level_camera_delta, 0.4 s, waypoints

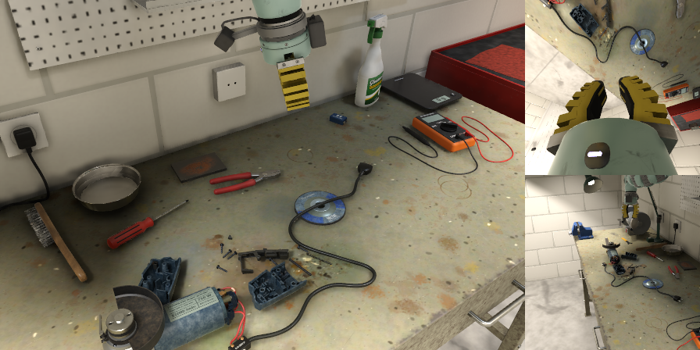R 50 312 637, 21 98 2, -8 0 100, 21. Camera 667, 0 59 81, 100 0 0

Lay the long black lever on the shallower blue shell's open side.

R500601499500500500498
